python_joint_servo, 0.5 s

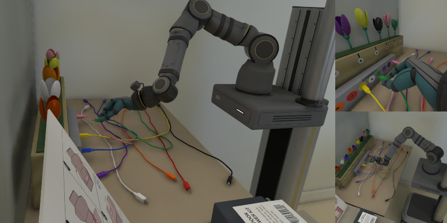R joints 23 64 42 102 44 -64 16, 617 33 68, 74 21 -64, 28 -96 0, 1, tips 18 29 104, 13 47 105, 5 38 52. Torso joints 588. Base. Camera 740 908 413, -34 -88 -33, -94 33 10
arm.servo_j([0.394, 1.119, 0.735, 1.781, 0.769, -1.119, 0.273])
arm.gripper.move(0.001)
arm.move_thumb(0.018, 0.029, 0.104)
arm.move_index(0.013, 0.047, 0.105)
arm.move_middle(0.005, 0.038, 0.052)
torso.move(0.588)
base.move(0.000, 0.000, 0.000)

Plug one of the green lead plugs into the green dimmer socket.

arm.servo_j([0.252, 1.326, 0.713, 1.400, 0.950, -1.225, 0.214])
arm.gripper.move(0.000)
arm.move_thumb(0.015, 0.044, 0.098)
arm.move_index(0.016, 0.030, 0.098)
